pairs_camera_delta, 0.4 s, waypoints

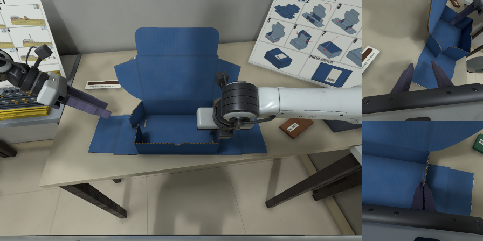R 104 32 569, 0 25 97, 100 0 0, 3. L -245 -35 568, 68 35 65, 47 48 -74, 54. Base. Head 0 54. Camera 1298, 0 -59 -81

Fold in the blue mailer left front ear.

R: position x=+0 y=+2 z=+2 rotation rx=-0.3 ry=-0.1 rz=-0.1 grip=-3 | L: position x=+27 y=-11 z=+13 rotation rx=+12.4 ry=+7.7 rz=+9.1 grip=+5 | base forward=+0 left=+0 turn_left=+0.0 | head pan=-0.3 tilt=+0.0
